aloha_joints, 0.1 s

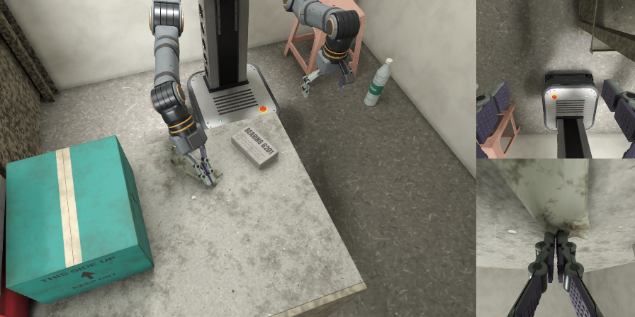R joints 50 15 49 30 -66 -33, 760 -312 804, 58 21 -79, -34 94 0, 1. L joints 45 -16 70 -13 -115 6, 597 96 829, 0 0 -100, 0 -100 0, 106. Torso joints 606. Camera 1212 -388 1590, -52 18 -84, 32 95 1
[0.779, -0.281, 1.228, -0.222, -2.015, 0.103, 1.00, 0.865, 0.270, 0.849, 0.521, -1.156, -0.576, 0.01, 0.606]

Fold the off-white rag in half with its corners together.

[0.779, -0.281, 1.228, -0.222, -2.015, 0.103, 1.00, 0.870, 0.274, 0.837, 0.527, -1.145, -0.587, 0.21, 0.606]
